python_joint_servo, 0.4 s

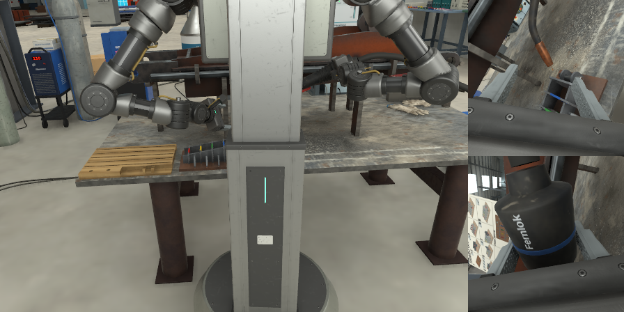R joints -4 48 -58 136 63 -25 -105, 443 -291 369, 99 5 -13, -9 -40 -91, 73. L joints -22 42 -69 127 46 -10 125, 261 149 233, 82 -44 -36, -52 -34 -78, 80. Torso joints 788. Base. Camera -1046 3 678, 90 8 -42, 8 -100 -4
right.servo_j([-0.067, 0.830, -1.021, 2.368, 1.099, -0.434, -1.839])
right.gripper.move(0.073)
left.servo_j([-0.381, 0.741, -1.199, 2.216, 0.810, -0.170, 2.181])
left.gripper.move(0.080)
torso.move(0.788)
base.move(0.000, 0.000, 0.000)

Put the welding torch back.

right.servo_j([-0.067, 1.025, -1.015, 2.166, 0.994, -0.379, -1.399])
right.gripper.move(0.064)
left.servo_j([-0.398, 0.719, -1.166, 2.299, 0.817, -0.391, 2.065])
